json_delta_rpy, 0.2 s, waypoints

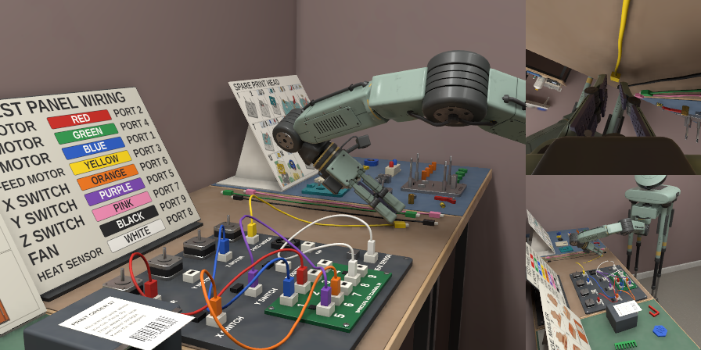R 565 -216 885, -69 38 -61, -23 -92 -31, 20. Base. Camera 1065 800 1199, -23 -95 -22, -97 23 0

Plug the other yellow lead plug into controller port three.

{"arm": {"position": {"x": -3.5, "y": 0.5, "z": -9.2}, "rotation": {"roll": -0.1, "pitch": 0.0, "yaw": 0.1}}}
